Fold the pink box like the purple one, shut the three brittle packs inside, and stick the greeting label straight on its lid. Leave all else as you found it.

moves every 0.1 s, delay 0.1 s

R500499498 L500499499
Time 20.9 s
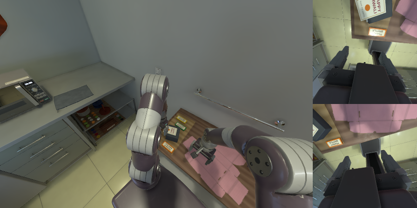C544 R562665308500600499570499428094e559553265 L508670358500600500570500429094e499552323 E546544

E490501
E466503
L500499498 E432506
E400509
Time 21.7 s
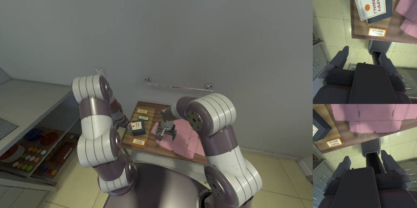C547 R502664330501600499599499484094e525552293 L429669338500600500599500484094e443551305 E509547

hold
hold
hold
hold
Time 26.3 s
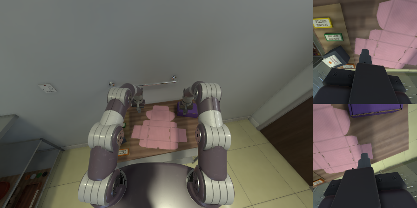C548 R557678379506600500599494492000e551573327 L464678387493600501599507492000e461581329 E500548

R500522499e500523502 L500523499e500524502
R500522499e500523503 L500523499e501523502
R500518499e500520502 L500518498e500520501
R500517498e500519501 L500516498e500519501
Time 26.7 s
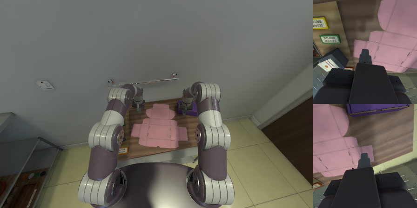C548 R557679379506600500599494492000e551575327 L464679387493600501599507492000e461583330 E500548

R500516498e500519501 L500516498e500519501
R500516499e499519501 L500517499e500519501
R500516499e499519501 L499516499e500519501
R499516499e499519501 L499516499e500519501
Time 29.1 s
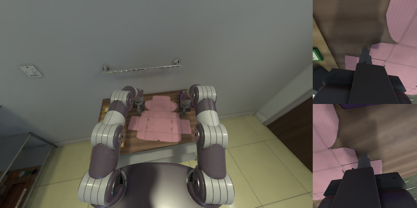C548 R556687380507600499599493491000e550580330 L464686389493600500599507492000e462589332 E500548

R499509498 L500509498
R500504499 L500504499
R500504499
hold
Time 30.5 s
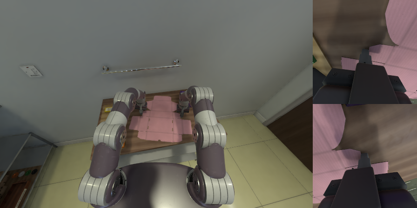C548 R554689380508600499599492491000e549582332 L468688390493600501599507492000e464590333 E500548

R498497499 L502497498
R497492499 L503492498
R494483499 L506483498
R491477499 L509477498
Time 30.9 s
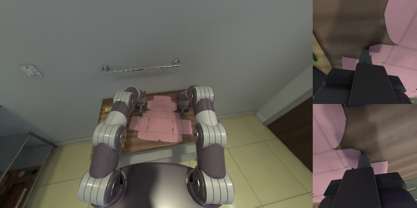C548 R553686380508600499599492491000e548579330 L468684389492600501599508492000e464587331 E500548

R486476500 L514476497
R484480500 L515480498
R495498500 L504499499
R509517499 L490517500
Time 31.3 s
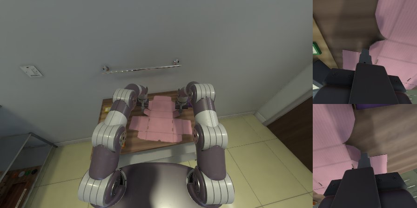C548 R550679381508600500599492491000e546575329 L471677390492600501599508492000e466584331 E500548

R515524498500500502500 L485524500500500498500
R513522498500500503500 L487522500500500497500
R507514498500500504500 L493514499500500496500
R500507498501500504500 L499507498500500496500
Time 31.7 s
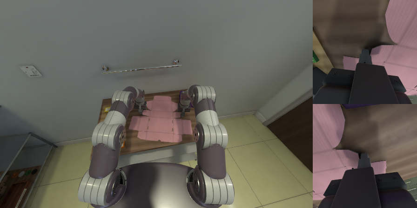C548 R555688380503600499600497491000e551581330 L466687389497600500600503492000e462588332 E500548

R494502499501500503500 L505502498500500497500
R491498500500500504500 L508498498500500496500
R491492500501500509500 L509491498499500491500
R491485499502500514500 L509485498498499486500
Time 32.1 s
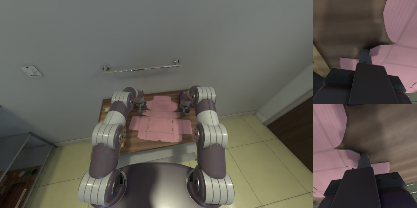C548 R552686380493600501599507491000e552580330 L470685389507600499599493492000e461588332 E500548

R487482499501500517500 L513483498499500483500
R483482501501499517500 L517483498499500483500
R478485502502499513500 L521485497499500487500
R475489502501500508500 L525488497499500492500
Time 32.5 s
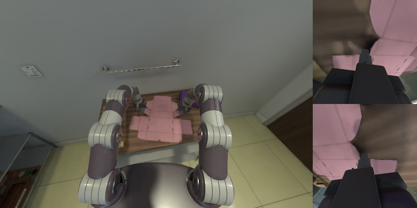C548 R544680381472596502596528492000e555577328 L478678388528596498596472492000e457585332 E500548

R472495501500500504500 L527495497500500496500
R472502501500500502500 L527502497500500498500
R474510501 L525510497
R477515501 L522516497
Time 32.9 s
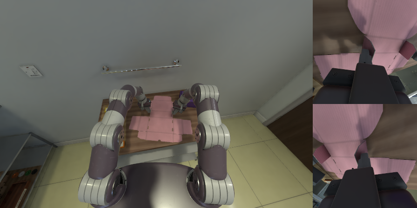C548 R532682382470595502595530492000e550578330 L489680387531595497595469492000e463586332 E500548

R483519501 L516519498
R490518500 L510518498
R495511499 L505511498
R499501498 L500501498
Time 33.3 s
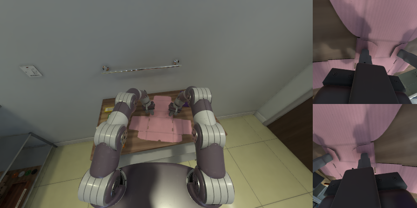C548 R529687383470595503595530492000e547583332 L493686387531595498595469492000e465591333 E500548

R507488494500500498500 L492488496500500502500
R517475489500500495500 L482475492500500505500
R529473484499500491500 L469472488501500509500
R536479477499500488500 L460479483501500512500
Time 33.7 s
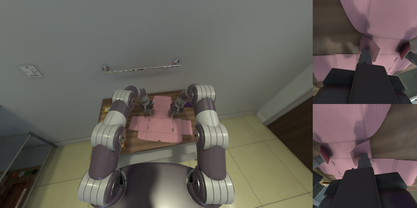C548 R535680378477597502597523492000e549574327 L486678384524597498597476492000e463581329 E500548

R531488467499500488500 L463488473501500512500
R522496458499500490500 L471495462500500510500
R517499453498500491500 L475498456500500509500
R515500451498500491500 L477500454500500509500
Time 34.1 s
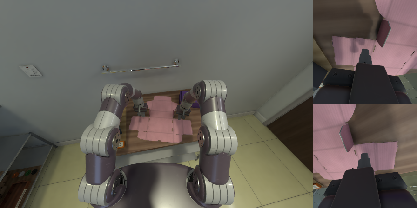C548 R546677362492600501599509491000e550563319 L472676370509600500599491492000e461569321 E500548

R512502451499500491500 L480502453500500508500
R509505451499500492500 L483505452500500508500
R508506451499500492500 L484506452500500508500
R507506454499500493500 L485505456500500507500
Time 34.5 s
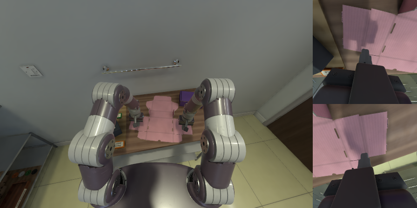C548 R551679341504600500600496492000e548557313 L464678350497600501600503492000e461561313 E500548

R504503471 L491503472
Re498499503 L497501489499500502500
R500500499
hold
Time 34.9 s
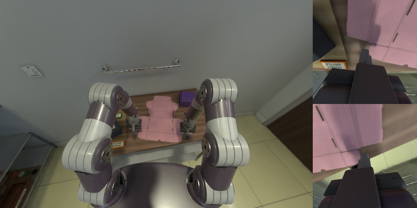C548 R552680334507600499599493492000e548557311 L462679343493600500599507492000e461560310 E500548

hold
hold
R500499499
hold
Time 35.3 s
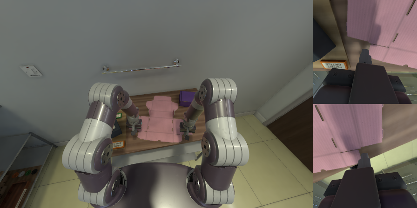C548 R552680334507600499599493492000e548556312 L462679343493600500599507492000e461560310 E500548

hold
L499499499
hold
hold
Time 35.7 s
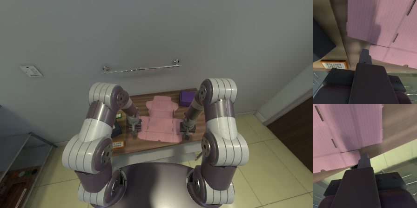C548 R552680334507600499599493492000e548557311 L462679343493600500599507492000e461560310 E500548

L500499499
hold
R500499499500500499500
hold
hold
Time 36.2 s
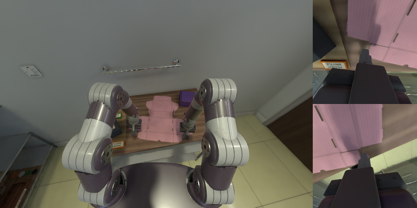C548 R552680334507600499599493492000e548557311 L462679343493600500599507492000e461560310 E500548

hold
hold
R498511497500501500500 L500511498500501500500
R496521495 L500521497
R496521496 L501521499
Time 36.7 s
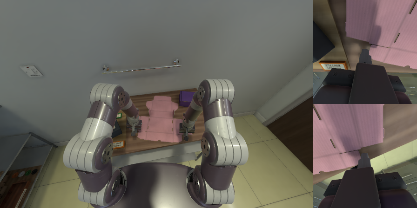C548 R551685333507600499599492491000e547560314 L462683343493600500599507491000e461563313 E500548

R497516498 L502516500
R496508499 L504508498
R494502500 L506500498
R494499500 L504496499
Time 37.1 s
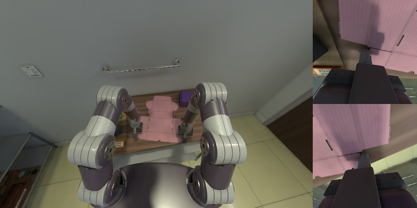C548 R549689333508600499599492491000e545564316 L463688343493600500599507491000e462567315 E500548

R494494500 L501491500
R493485500 L504483500
R491478499 L509478498
R486476499 L514477497
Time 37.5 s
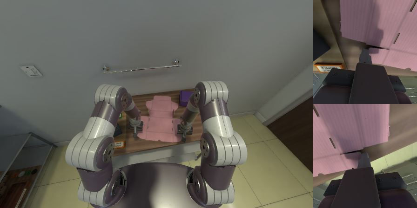C548 R548683333509600499599491491000e544559312 L465681342492600500599508491000e463562311 E500548

R484481500 L515481498
R496499500 L504498499
R509517499 L490516500
R514523499500500503500 L485524501500500498500
